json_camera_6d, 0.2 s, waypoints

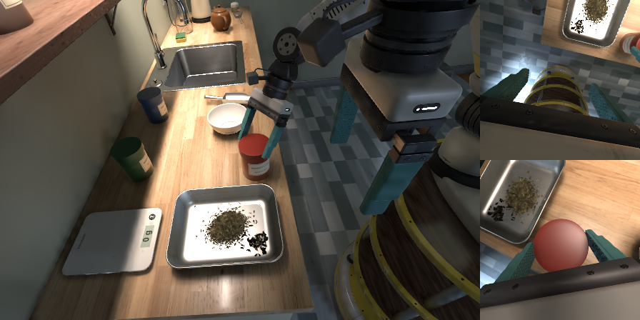R 40 -44 667, -31 84 44, -62 -54 57, 91. L 151 8 312, 9 68 73, -3 -73 68, 110. Camera 1487, -9 -68 -73
{"right": {"position": [0.040, -0.044, 0.667], "rotation": [-0.717, 0.097, -0.690, -0.622, -0.536, 0.571], "gripper": 0.091}, "left": {"position": [0.151, 0.008, 0.312], "rotation": [-0.995, 0.087, 0.042, -0.034, -0.729, 0.683], "gripper": 0.110}}

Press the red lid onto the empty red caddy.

{"right": {"position": [0.041, -0.045, 0.666], "rotation": [-0.716, 0.097, -0.691, -0.624, -0.533, 0.571], "gripper": 0.110}, "left": {"position": [0.153, 0.007, 0.312], "rotation": [-0.996, 0.084, 0.041, -0.034, -0.730, 0.683], "gripper": 0.110}}
